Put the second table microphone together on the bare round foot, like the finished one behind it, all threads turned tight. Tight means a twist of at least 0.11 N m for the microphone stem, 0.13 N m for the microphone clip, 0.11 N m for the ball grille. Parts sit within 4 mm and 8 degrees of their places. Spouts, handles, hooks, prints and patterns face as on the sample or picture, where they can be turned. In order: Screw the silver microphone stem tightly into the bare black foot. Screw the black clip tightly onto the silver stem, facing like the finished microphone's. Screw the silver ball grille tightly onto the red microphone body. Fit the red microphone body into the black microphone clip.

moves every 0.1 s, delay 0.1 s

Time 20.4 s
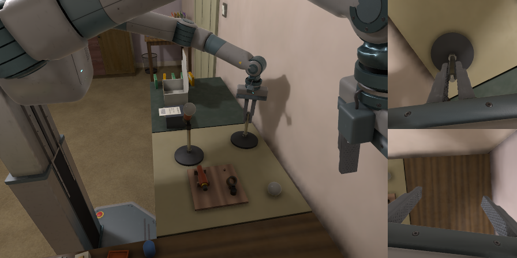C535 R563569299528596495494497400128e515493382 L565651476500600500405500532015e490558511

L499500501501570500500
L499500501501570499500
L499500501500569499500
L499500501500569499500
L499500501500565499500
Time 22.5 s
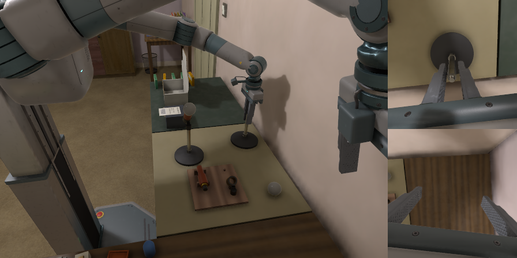C535 R563569300528596495494497400128e515493382 L565651476500600500472500596025e491557510

L498499500500435500500
L498499500500435500500
L498499500500436500500
L498499501500435499500
L498499500500435499500
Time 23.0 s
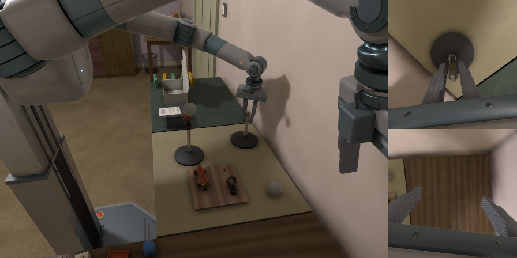C535 R563569300528596495494497400128e515493382 L565651476500600500405499531025e491558510

L498498501500435500500
L499498500500435500500
L499498500500435500500
L498499500500435500500
L498499500500436500500
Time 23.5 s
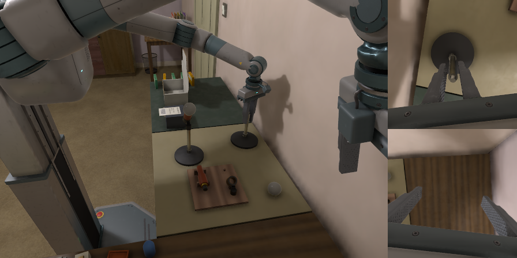C535 R563569300528596495494497400128e515493382 L565651476500600500422500438025e490559510

L498499501500436500500
L498499501500435500500
L498499500500435500500
L498499500501435500500
L498499500501435500500
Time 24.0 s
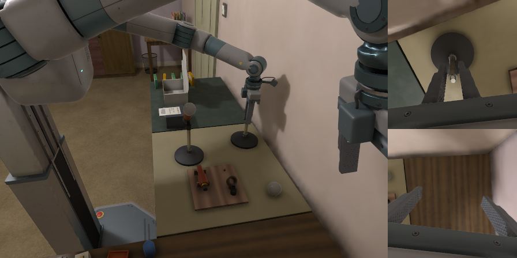C535 R563569300528596495494497400128e515493382 L565651476499600500507500400025e490560510

L499499500501435500500
L499498500500435499500
L499498500500435499500
L498498501500435500500
L498499501500435500500
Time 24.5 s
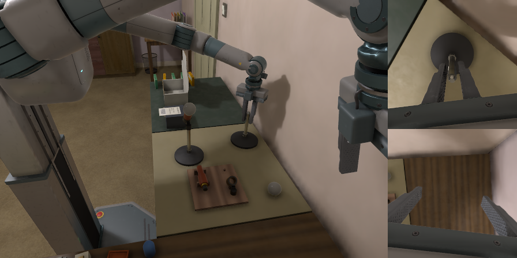C535 R563569300528596495494497400128e515493382 L565651476500600500587500450025e489562510

L498499501500435500500
L498499500500436500500
L498499500500436500500
L498499500500435500500
L498499500500447500500
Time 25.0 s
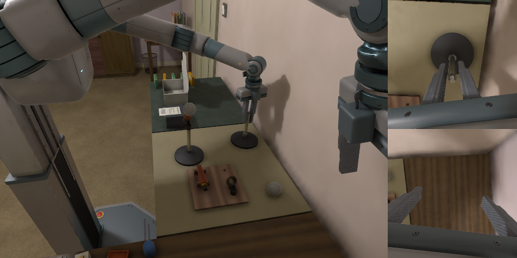C535 R563569300528596495494497400128e515493382 L565651476500600500590500544025e489564510

L499499500500467500500
hold
hold
L498499501500500500475
hold
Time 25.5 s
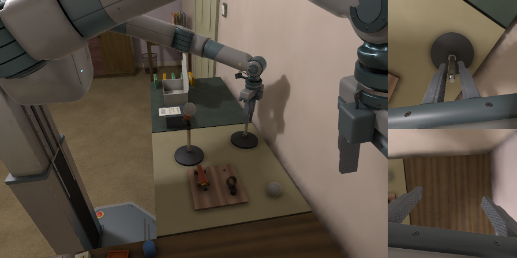C535 R563569300528596495494497400128e515493382 L565651476500600500567500575025e488565510

hold
hold
L498499501500512500500
L498499501500532500500
L498499501500551500500
L498499501500561500500
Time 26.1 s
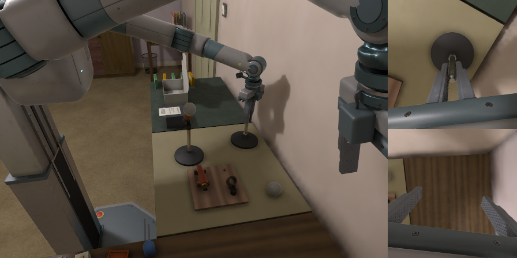C535 R563569299528596495494497400128e515493382 L565651476500600500577500564015e488565510

L498499501500564500500
L498499501500564500500
L498499501500564500500
L499499501500565500500
L498499501500565500500
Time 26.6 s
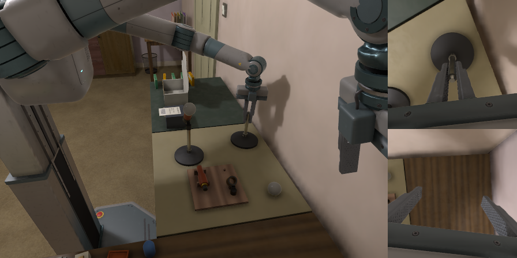C535 R563569299528596495494497400128e515493382 L565651476500600500597500476015e489563510

L498499501500565500500
L498499501500565500500
L498499501500565500500
L498499501500565500500
L498499501500565500500
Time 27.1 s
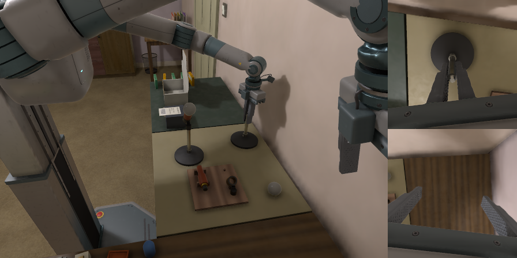C535 R563569299528596495494497400128e515493382 L565651476500600500534500406015e490561511

L498499501500565500500
L498499501500565500500
L498499501500565500500
L498499501500565500500
L498499501500565500500
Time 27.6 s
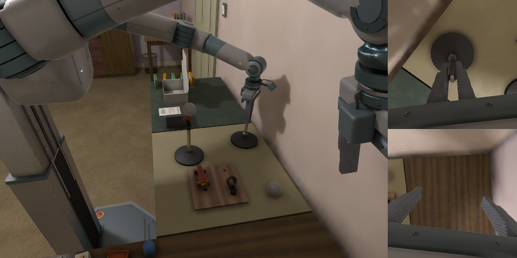C535 R563569299528596495494497400128e515493382 L565651476500600500441500419015e490559511

L499499501500565500500
L499499501500565500500
L498499501500565500500
L498499501500564500500
L498499501500564500500
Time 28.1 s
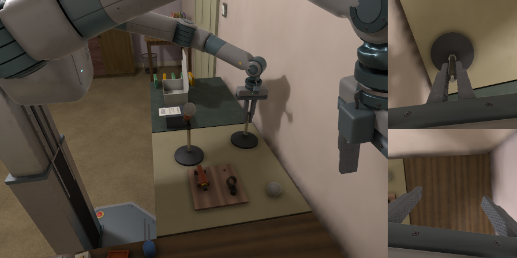C535 R563569299528596495494497400128e515493382 L565651476500600500400500504015e490558511

L498499501500565500500
L498499501500565500500
L498499501500565500500
L498499501500565500500
L498499501500565500500
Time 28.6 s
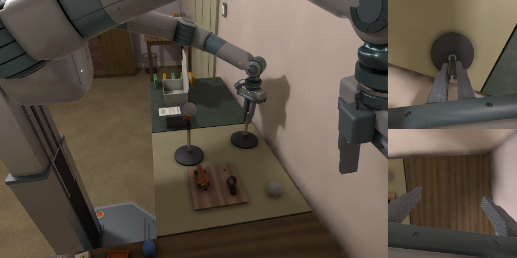C535 R563569299528596495494497400128e515493382 L565651476500600500447500585015e491557511

L498499501500565500500
L498499501500553500500
L498499501500533500500
hold
hold
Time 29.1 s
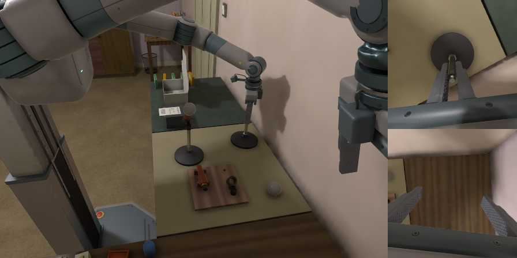C535 R563569299528596495494497400128e515493382 L565651476500600500527500596015e491557511

hold
hold
L498499501500499500510
hold
hold
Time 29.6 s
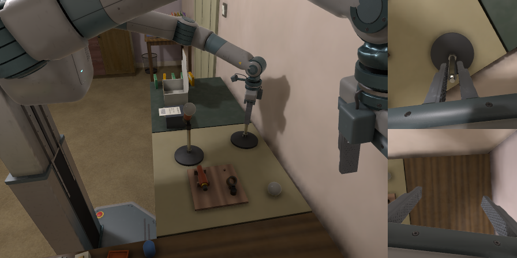C535 R563569299528596495494497400128e515493382 L565651476500600500531500595025e491557511

hold
L499498500500497500500
L499498499500479500500
L499498500500458500500
L499499500500443500500
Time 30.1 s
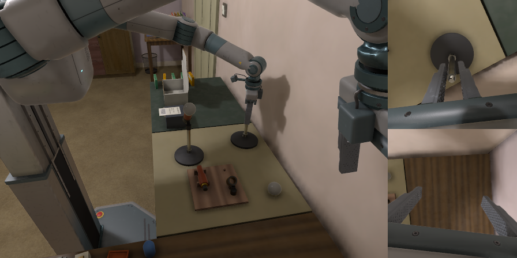C535 R563569300528596495494497400128e515493382 L565651476500600500517500598025e491557511

L498499500500437500500
L498499500500435500500
L498499500500435500500
L498499500500435500500
L498499500500435500500
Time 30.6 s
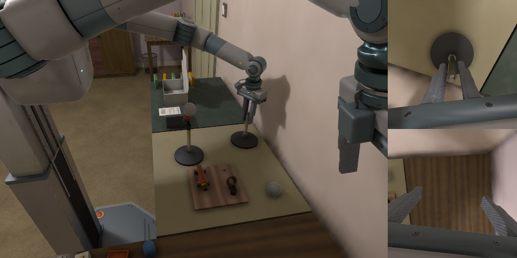C535 R563569300528596495494497400128e515493382 L565651476500600500430500572025e491557510

L499499500500435500500
L499499500500435500500
L499498500500435499500
L498498500500435499500
L498498501500435500500
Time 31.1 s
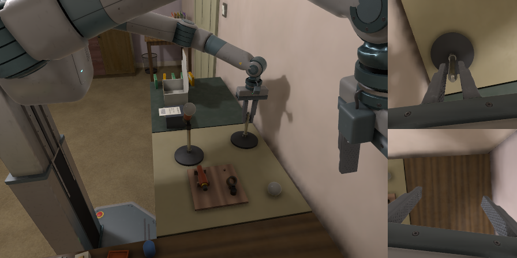C535 R563569300528596495494497400128e515493382 L565651476500600500402500482025e490558510

L498499501500435500500
L499499501500436500500
L499499500500436500500
L499499500500435500500
L498499500500435500500
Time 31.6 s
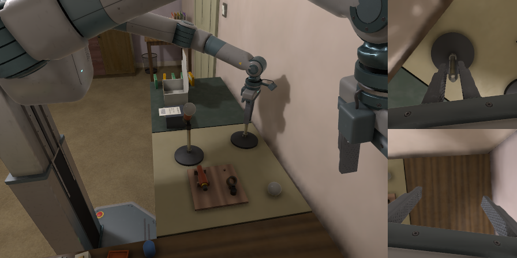C535 R563569300528596495494497400128e515493382 L565651476500600500459500409025e490560510

L498499500500435500500
L498499500500435500500
L498499500501435500500
L498499501501435500500
L499498500500435500500
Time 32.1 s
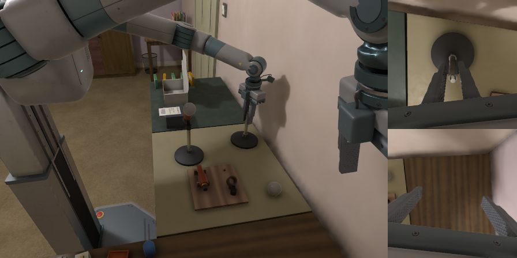C535 R563569300528596495494497400128e515493382 L565651476500600500553500415025e490561510

L499498500500435500500
L498499500500435500500
L498499500500436500500
L498499500500436500500
L498499501500435500500
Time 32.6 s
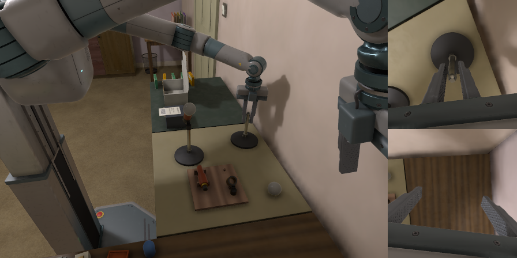C535 R563569300528596495494497400128e515493382 L565651476500600500600500496025e489563510

L499499501500435500500
L499499500500439500500
L498499500500457500500
L498499500500477500500
hold
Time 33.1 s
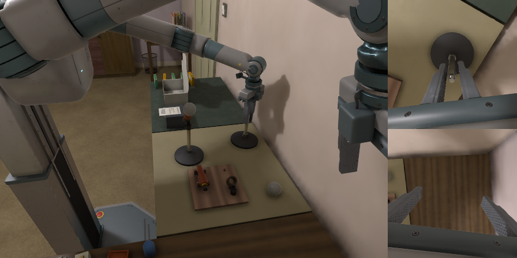C535 R563569300528596495494497400128e515493382 L565651476500600500570500572025e488565510

L498499501500498500475
hold
hold
hold
L499499501500504500500
L499499501500522500500
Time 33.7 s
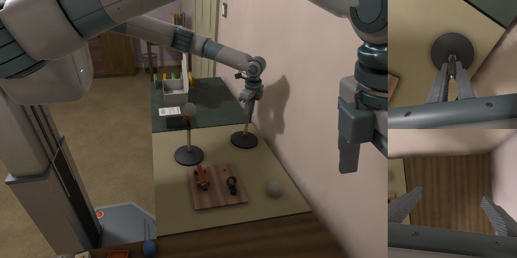C535 R563569299528596495494497400128e515493382 L565651476500600500567500574015e488565510

L499499500500543500500
L499499500500557500500
L499499500500563500500
L499499501500564500500
L498499501500565500500
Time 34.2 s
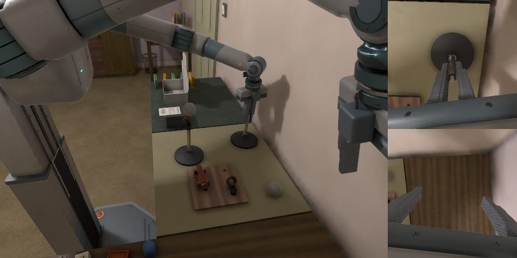C535 R563569300528596495494497400128e515493382 L565651476500600500597500524015e489564510

L498499501500565500500
L498499501500565500500
L498499500500565500500
L498499500500565500500
L498499500500565500500
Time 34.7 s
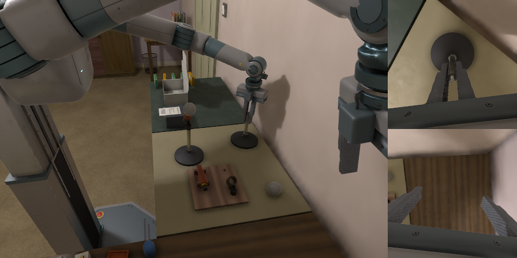C535 R563569299528596495494497400128e515493382 L565651476500600500574500433015e489562510

L498499501500565500500
L498499501500565500500
L498499501500565500500
L498499501500565500500
L498499501500565500500
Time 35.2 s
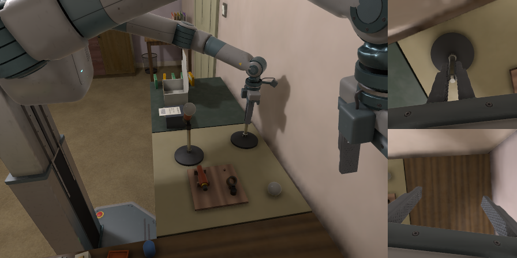C535 R563569299528596495494497400128e515493382 L565651476500600500486500401015e490560510

L498499501500565500500
L498499501500565500500
L498499501500565500500
L498499501500565500500
L498499501500565500500
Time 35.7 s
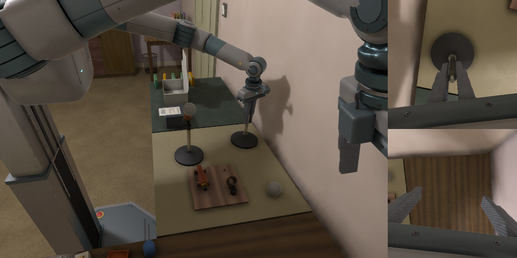C535 R563569299528596495494497400128e515493382 L565651475500600500410500457015e490559510

L498499501500565500500
L498499501500565500500
L499499501500565500500
L499499501500564500500
L499499501500564500500
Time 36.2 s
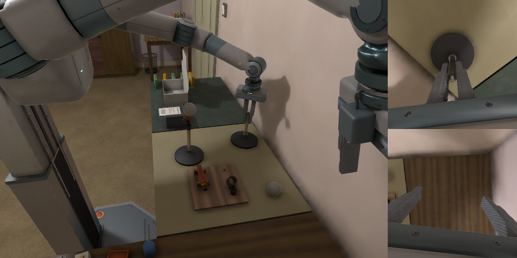C535 R563569299528596495494497400128e515493382 L565652475500600500414500551015e491558511

L499499501500565500500
L499499501500565500500
L499499501500565500500
L499499501500561500500
L499499501500543500500
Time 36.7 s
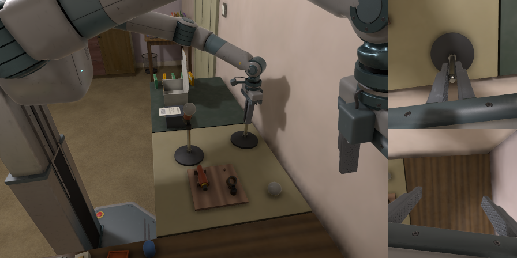C535 R563569300528596495494497400128e515493382 L565652476500600500493500600015e491557511

L499499501500523500500
hold
hold
hold
hold
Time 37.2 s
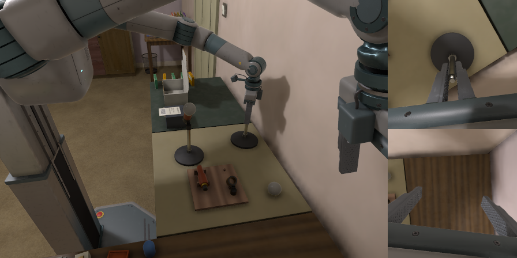C535 R563569299528596495494497400128e515493382 L565652476500600500532500595015e491557511

L499499501500499500511
hold
hold
hold
L498498499500488500500
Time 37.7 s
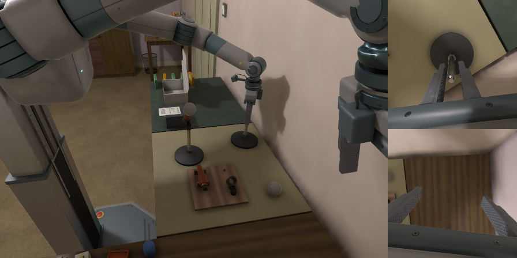C535 R563569300528596495494497400128e515493382 L565652476500600500531500595026e491557510

L498498499500468500500
L498499500500449500500
L498499500500439500500
L498499501500436500500
L498499500500435500500
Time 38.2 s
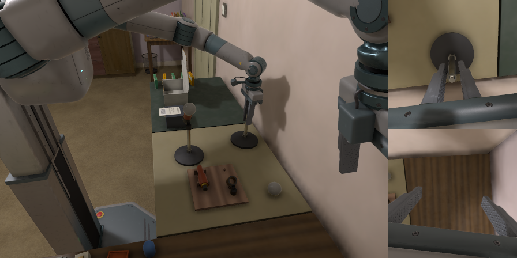C535 R563569300528596495494497400128e515493382 L565652476500600500472500596026e491557510

L498499500500435500500
L499499500500435500500
L499499500500435500500
L499499500500435500500
L498498500500435500500
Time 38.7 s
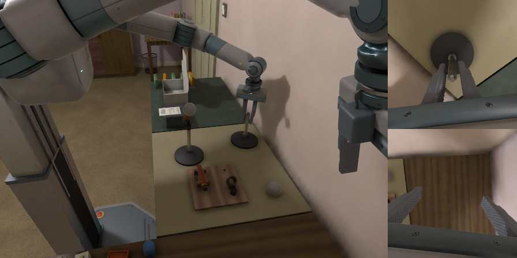C535 R563569300528596495494497400128e515493382 L565652476500600500405500531026e491558510

L498498500500435499500
L498498500500435499500
L498499501500435500500
L499499501500435500500
L499499501500435500500
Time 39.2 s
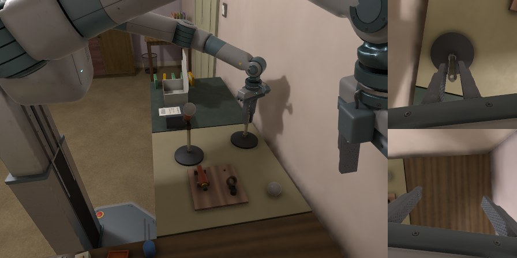C535 R563569300528596495494497400128e515493382 L565652476500600500421500438026e490559510

L499499500500436500500
L498499500500436500500
L498499500500435500500
L498499500500435500500
L498499500500435500500
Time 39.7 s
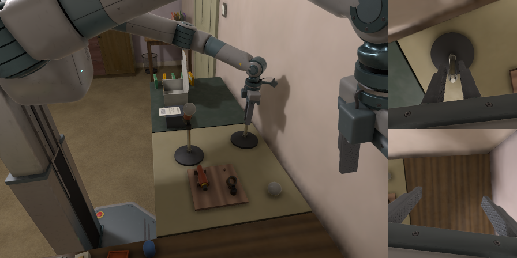C535 R563569300528596495494497400128e515493382 L565652476500600500507500400026e490561510

L498499500501435500500
L498498500501435500500
L499498500500435500500
L499499500500435500500
L498499501500435500500
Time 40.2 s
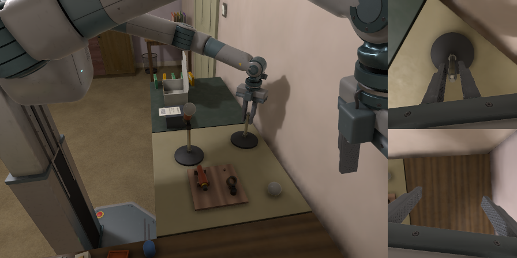C535 R563569300528596495494497400128e515493382 L565651476500600500587500450026e489562510

L498499500500435500500
L498499500500435500500
L499499501500435500500
L499499501500435500500
L498499500501447500500
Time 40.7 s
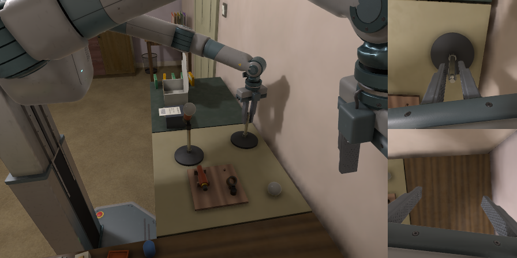C535 R563569300528596495494497400128e515493382 L565652476500600499590500544026e489564510

L498499500501468500500
L498499500500486500500
hold
L498499500500499500474
hold
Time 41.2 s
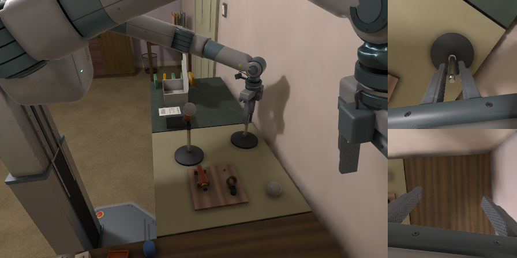C535 R563569300528596495494497400128e515493382 L565652476500600500566500575026e488565510

hold
hold
L499498501500512500500
L499498501500533500500
L499498501500551500500
L499499500500561500500
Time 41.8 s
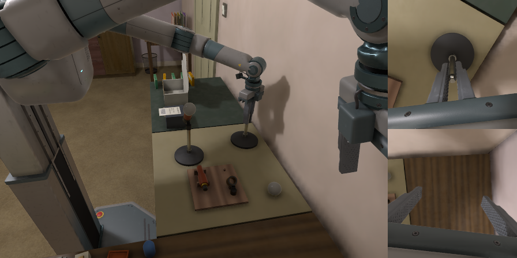C535 R563569300528596495494497400128e515493382 L565652476500600500577500564015e488565510

L499499500500564500500
L498499500500565500500
L498499500500565500500
L498499500500565500500
L498499500500565500500
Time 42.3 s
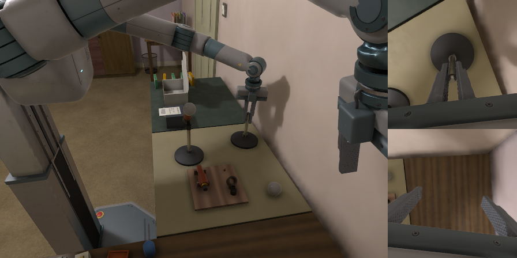C535 R563569300528596495494497400128e515493382 L565652476500600500597500476015e489563510

L498499500500565500500
L498499500500565500500
L498499501500565500500
L498499501500565500500
L498499501500565500500
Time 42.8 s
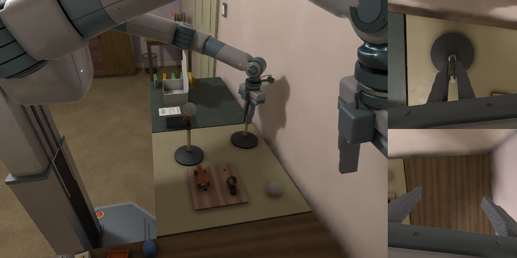C535 R563569300528596495494497400128e515493382 L565652476500600500534500406015e490561510

L498499501500565500500
L498498501500565500500
L498498501500564500500
L498498501500564500500
L498498501500565500500
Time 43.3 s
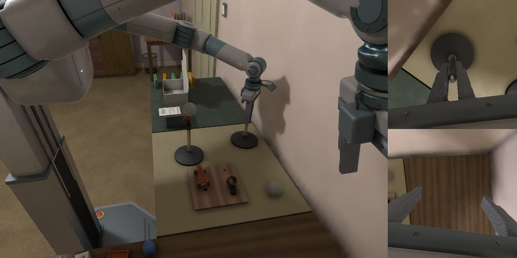C535 R563569299528596495494497400128e515493382 L565652475500600500441500419015e490560510

L498498501500565500500
L498498501500565500500
L498498501500565500500
L498498501500565500500
L498498501500565500500
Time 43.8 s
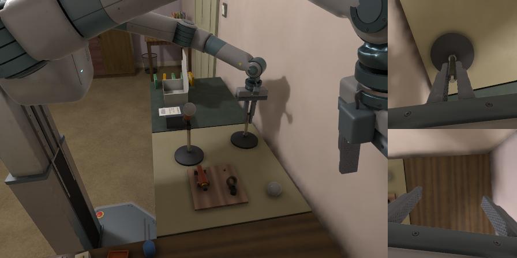C535 R563569299528596495494497400128e515493382 L565652475500600500400500503015e490559510

L499498501500565500500
L499498501500565500500
L499499501500565500500
L499499501500565500500
L499499501500565500500
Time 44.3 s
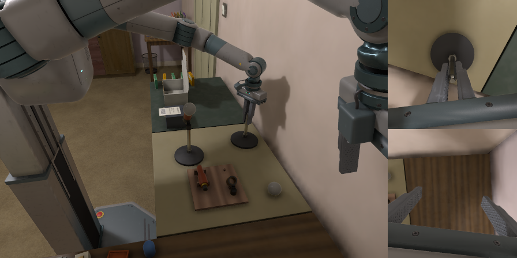C535 R563569299528596495494497400128e515493382 L565652475500600500447500585015e491558510

L499499501500565500500
L499498501500553500500
L499498501500532500500
L499498501500514500500
hold
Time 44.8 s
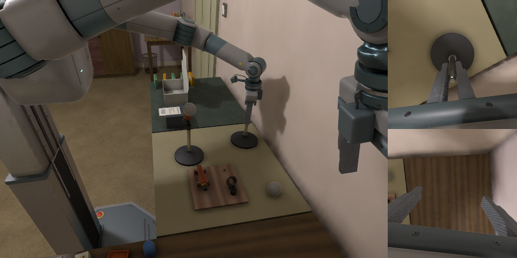C535 R563569300528596495494497400128e515493382 L565652476500600500527500596015e491557510

hold
hold
L499498501500499500511
hold
hold
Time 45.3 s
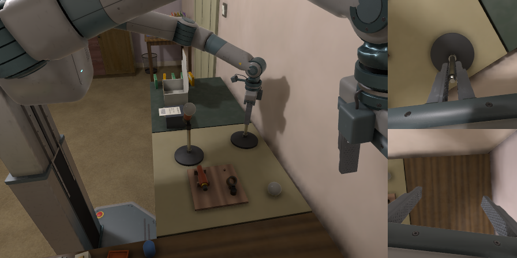C535 R563569299528596495494497400128e515493382 L565652476500600500531500595015e491557510

hold
L498499499500497500500
L498499499500480500500
L498499500500460500500
L498499500500445500500
